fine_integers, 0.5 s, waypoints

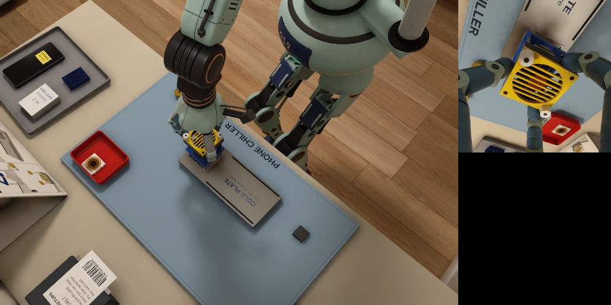R 431 195 117, 0 0 -100, 96 27 0, 60, tips 0 -33 146, 36 20 146, -35 20 146. Base. Camera 602 598 888, -23 -40 -89, -86 51 -1
43143,19490,11690,19026,24976,-30,6006,0,-3268,14592,3588,1976,14603,-3503,2021,14617,0,0,0

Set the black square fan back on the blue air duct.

43244,19662,10890,18940,24868,-975,4504,0,-2498,14372,2281,1422,14310,-2183,1421,14316,-82,-25,2
